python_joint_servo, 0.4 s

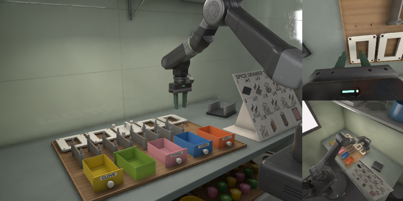R joints 4 64 50 0 66 1, 728 -113 89, 0 0 -100, 8 100 0, 40. Torso joints 515. Base. Camera -141 702 410, 79 -57 -24, -59 -80 -3
arm.servo_j([0.072, 1.120, 0.875, 0.002, 1.147, 0.010])
arm.gripper.move(0.040)
torso.move(0.515)
base.move(0.000, 0.000, 0.000)

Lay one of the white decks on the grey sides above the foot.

arm.servo_j([0.074, 1.183, 0.875, 0.002, 1.084, 0.008])
